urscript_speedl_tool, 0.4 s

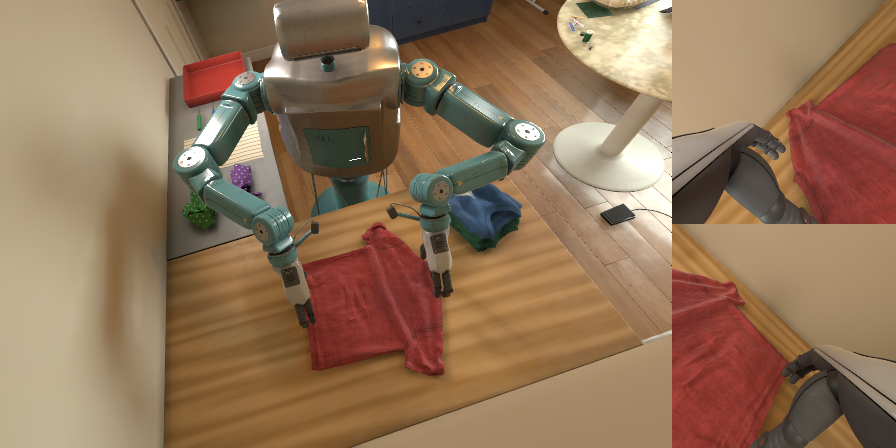R -161 750 275, 0 100 0, 23 0 -97, 89, tips 15 -5 124, 21 98 125, 4 98 126. L 147 747 328, 1 100 -2, -21 2 98, 89, tips 15 5 124, 21 -99 125, 4 -98 125. Base. Camera 818, -10 83 55, 99 12 0

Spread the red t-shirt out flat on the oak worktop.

speedl(in_tool([0.037, 0.006, 0.097, 0.00, 0.00, 0.02]), a=5) # right
rq_move(20) # right
set_thumb([0.000, 0.000, 0.000]) # right
set_index([0.000, 0.000, 0.000]) # right
set_middle([0.000, 0.000, 0.000]) # right
speedl(in_tool([0.025, 0.028, 0.105, -0.03, 0.00, -0.02]), a=5) # left
rq_move(20) # left
set_thumb([0.000, 0.000, 0.000]) # left
set_index([0.000, 0.000, 0.000]) # left
set_middle([0.000, 0.000, 0.000]) # left
set_base([0.000, 0.000, 0.000])
